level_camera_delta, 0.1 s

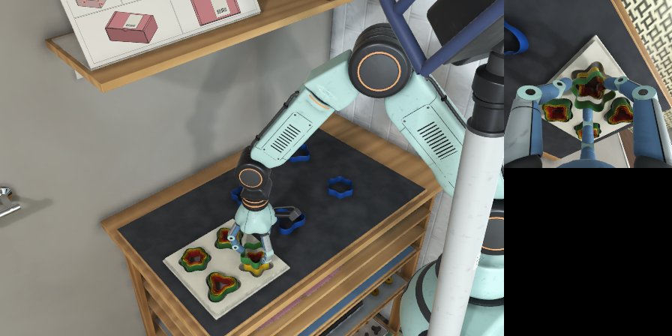R -14 893 818, 0 100 0, -53 0 -85, 56, tips 0 -36 147, 31 18 147, -31 18 147. Base. Camera 1823, -2 62 79, 100 3 0

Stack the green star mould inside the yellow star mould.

R502502499500500500485t500503500i495497499m506497499 B500500500
